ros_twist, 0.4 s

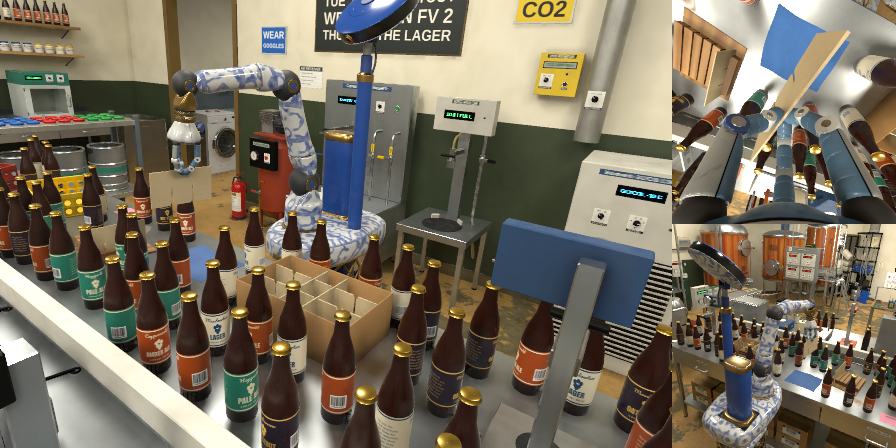R 458 -142 321, 3 -11 -99, 14 98 -11, 0, tips 0 -9 146, 5 4 146, -6 4 145. Base. Camera 1202 960 632, -77 -54 -34, -59 80 5

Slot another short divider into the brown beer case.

twist: {linear: {x: -0.033, y: 0.236, z: 0.046}, angular: {x: 0.05, y: 0.02, z: 0.09}}
gripper: {position: 0.017}
thumb: {thumb_x: 0.000, thumb_y: 0.000, thumb_z: 0.000}
index: {index_x: 0.002, index_y: 0.000, index_z: 0.003}
middle: {middle_x: -0.003, middle_y: -0.003, middle_z: 0.003}
cmd_vel: {linear: {x: 0.000, y: 0.000}, angular: {z: 0.000}}
